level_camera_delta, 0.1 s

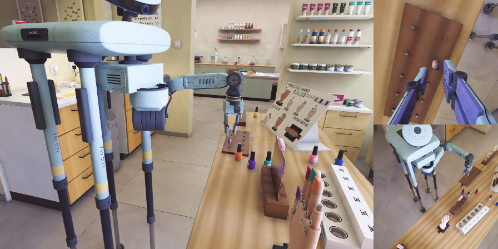R 220 372 980, 0 100 0, -100 0 -5, 26. Base. Camera 451, 1 33 94, 100 -2 0

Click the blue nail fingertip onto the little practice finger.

R501511499500500500500
